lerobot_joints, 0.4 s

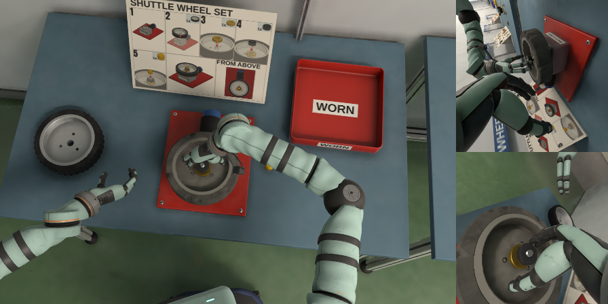R joints 81 40 -63 84 119 -80 -10, 519 -26 137, 0 -12 -99, 2 99 -12, 71, tips 13 -2 105, 20 80 105, 6 84 105. L joints 48 86 -48 131 56 -27 -21, 491 201 184, 82 0 -57, 0 100 0, 52, tips 13 -7 105, 18 -71 105, 4 -72 105. Torso joints 236. Base. Camera 140 -60 1324, 32 -2 -95, -7 -100 0
{"right_j1.pos": 81.4, "right_j2.pos": 39.9, "right_j3.pos": -63.1, "right_j4.pos": 84.3, "right_j5.pos": 119.4, "right_j6.pos": -80.0, "right_j7.pos": -9.5, "right_grip.pos": 89, "right_thumb_x.pos": 12.8, "right_thumb_y.pos": -1.7, "right_thumb_z.pos": 104.5, "right_index_x.pos": 19.8, "right_index_y.pos": 80.0, "right_index_z.pos": 105.4, "right_middle_x.pos": 5.6, "right_middle_y.pos": 84.4, "right_middle_z.pos": 105.4, "left_j1.pos": 48.2, "left_j2.pos": 85.9, "left_j3.pos": -48.3, "left_j4.pos": 131.3, "left_j5.pos": 55.6, "left_j6.pos": -27.5, "left_j7.pos": -20.6, "left_grip.pos": 65, "left_thumb_x.pos": 12.8, "left_thumb_y.pos": -7.0, "left_thumb_z.pos": 104.6, "left_index_x.pos": 17.7, "left_index_y.pos": -71.3, "left_index_z.pos": 105.1, "left_middle_x.pos": 3.6, "left_middle_y.pos": -72.1, "left_middle_z.pos": 105.3, "t1.pos": 235.8, "forward.pos": 0.0, "left.pos": 0.0, "turn_left.pos": 0.0}

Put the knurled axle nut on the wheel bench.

{"right_j1.pos": 77.0, "right_j2.pos": 42.1, "right_j3.pos": -61.7, "right_j4.pos": 90.3, "right_j5.pos": 109.6, "right_j6.pos": -68.5, "right_j7.pos": -1.3, "right_grip.pos": 64, "right_thumb_x.pos": 12.7, "right_thumb_y.pos": 8.2, "right_thumb_z.pos": 104.6, "right_index_x.pos": 19.8, "right_index_y.pos": 71.7, "right_index_z.pos": 105.4, "right_middle_x.pos": 5.6, "right_middle_y.pos": 72.4, "right_middle_z.pos": 105.4, "left_j1.pos": 48.2, "left_j2.pos": 85.9, "left_j3.pos": -48.3, "left_j4.pos": 131.3, "left_j5.pos": 55.5, "left_j6.pos": -27.5, "left_j7.pos": -20.6, "left_grip.pos": 65, "left_thumb_x.pos": 12.9, "left_thumb_y.pos": -6.7, "left_thumb_z.pos": 104.6, "left_index_x.pos": 17.7, "left_index_y.pos": -71.0, "left_index_z.pos": 105.3, "left_middle_x.pos": 3.5, "left_middle_y.pos": -71.9, "left_middle_z.pos": 105.3, "t1.pos": 235.8, "forward.pos": -0.1, "left.pos": 0.1, "turn_left.pos": 0.0}
